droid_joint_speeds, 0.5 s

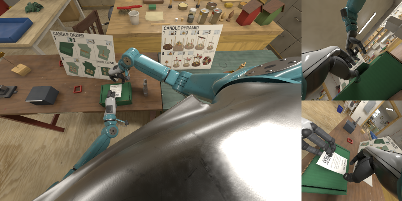R joints 36 17 -35 82 41 -64 -14, 533 -97 124, 2 3 -100, 73 68 4, 22, tips 15 21 124, 15 72 126, 6 44 74. L joints 18 13 -64 72 70 40 -48, 473 -26 95, 80 -35 -50, -42 27 -87, 18, tips 15 -30 125, 21 -63 125, 4 -64 125. Torso joints 462. Base. Camera 79 -36 649, 38 -26 -89, -56 -83 0

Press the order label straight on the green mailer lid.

[0.06, -0.19, -0.07, -0.41, -0.05, 0.25, -0.11, 0.78, 0.000, 0.000, 0.000, 0.000, 0.000, 0.000, 0.000, 0.000, 0.000, 0.00, 0.00, 0.00, 0.00, 0.00, 0.00, 0.00, 0.81, 0.000, 0.000, 0.000, 0.000, 0.000, 0.000, 0.000, 0.000, 0.000, 0.000, 0.000, 0.000, 0.000]
